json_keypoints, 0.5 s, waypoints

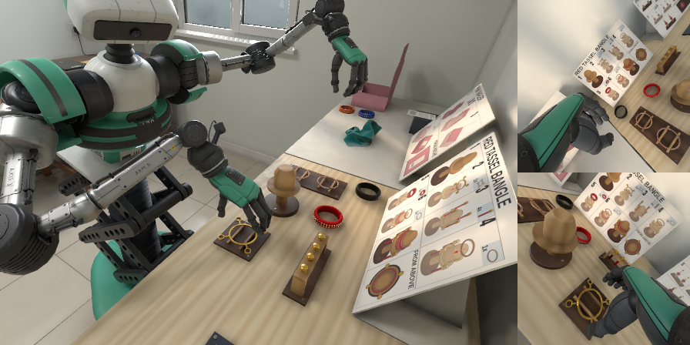R 511 -68 70, -1 0 -100, 96 27 0, 84, tips 15 -3 124, 21 96 126, 4 96 125, -12 97 122, -27 96 107. L 574 334 281, 0 0 -100, -94 35 0, 23, tips 15 -28 124, 21 -66 125, 4 -66 125, -12 -67 122, -27 -69 109. Base. Camera 765 -470 503, -40 73 -55, 86 51 6
{"right": {"points": [511.5, -68.3, 189.6, 460.9, -82.0, 69.8, 560.9, -53.6, 69.4], "thumb": [15.0, -2.6, 124.5], "index": [21.0, 96.5, 125.7], "middle": [4.1, 96.2, 125.3], "ring": [-12.4, 97.2, 121.6], "little": [-26.9, 95.8, 106.6]}, "left": {"points": [574.2, 333.8, 400.8, 554.1, 341.7, 280.8, 594.5, 326.6, 280.8], "thumb": [14.8, -27.9, 124.5], "index": [20.9, -65.7, 125.4], "middle": [4.1, -66.1, 124.9], "ring": [-12.4, -66.8, 121.6], "little": [-27.5, -68.5, 109.4]}, "base": [0.0, 0.0, 0.000]}

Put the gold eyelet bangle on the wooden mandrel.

{"right": {"points": [512.8, -66.1, 142.2, 463.3, -79.7, 21.9, 563.2, -51.5, 22.5], "thumb": [15.2, -2.7, 124.0], "middle": [4.0, 96.1, 125.3], "ring": [-12.5, 97.3, 121.7], "little": [-27.3, 98.3, 105.5]}, "left": {"points": [574.0, 333.7, 400.9, 554.0, 341.5, 280.9, 594.4, 326.4, 280.9], "thumb": [14.8, -27.7, 123.9], "index": [20.9, -65.9, 125.4], "middle": [4.1, -66.2, 124.9], "ring": [-12.4, -67.4, 121.7], "little": [-27.5, -69.2, 109.2]}}
